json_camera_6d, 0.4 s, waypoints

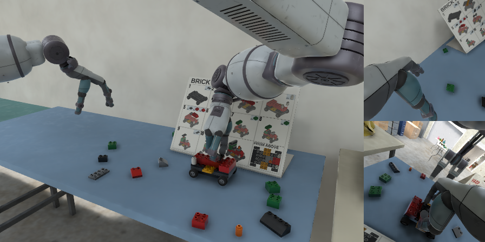R 113 114 860, 2 95 30, -50 27 -82, 14, tips 25 34 134, 26 80 136, 8 56 78. L -341 -58 1086, 0 95 31, -64 24 -73, 119, tips 21 14 152, 30 -130 154, 6 -130 154. Base. Camera 447, -1 -95 -31
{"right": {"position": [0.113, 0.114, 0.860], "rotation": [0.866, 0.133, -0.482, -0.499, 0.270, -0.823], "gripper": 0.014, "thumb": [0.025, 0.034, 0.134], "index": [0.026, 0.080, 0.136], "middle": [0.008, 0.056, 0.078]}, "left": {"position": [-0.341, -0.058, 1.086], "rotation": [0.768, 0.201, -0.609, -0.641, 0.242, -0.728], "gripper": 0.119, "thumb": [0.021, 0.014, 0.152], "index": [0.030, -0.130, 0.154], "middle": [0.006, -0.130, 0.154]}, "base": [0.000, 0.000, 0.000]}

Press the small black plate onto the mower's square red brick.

{"right": {"position": [0.113, 0.118, 0.861], "rotation": [0.866, 0.133, -0.482, -0.500, 0.270, -0.823], "gripper": 0.000, "thumb": [0.025, 0.043, 0.130], "index": [0.027, 0.071, 0.131], "middle": [0.008, 0.056, 0.078]}, "left": {"position": [-0.341, -0.057, 1.086], "rotation": [0.768, 0.201, -0.609, -0.641, 0.242, -0.728], "gripper": 0.119, "thumb": [0.021, 0.013, 0.152], "index": [0.030, -0.130, 0.154], "middle": [0.006, -0.130, 0.154]}, "base": [0.000, 0.000, 0.000]}
